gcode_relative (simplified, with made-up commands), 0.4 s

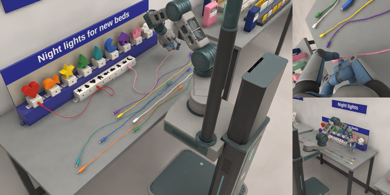R 497 -353 67, -24 -47 -85, 89 25 -39, 3, tips 0 -21 156, -16 0 128, 0 1 145, 22 0 96. Base. Camera -391 924 1056, 49 -56 -67, -75 -66 0

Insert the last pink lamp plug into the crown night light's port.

G91 G1 X20.1 Y30.8 Z15.2 A0.8 B-2.9 C15.7 S0.0
